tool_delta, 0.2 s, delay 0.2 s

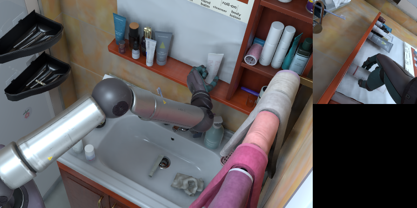R 231 1072 933, 66 18 73, -74 0 67, 33, tips 15 20 125, 24 70 125, 6 68 126, -10 40 66, -22 39 60. Camera 1542, 3 80 60, 100 -4 0

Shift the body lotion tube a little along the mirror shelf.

R493499498501500501482t501514497i499494499m500497498r500500496l501500497
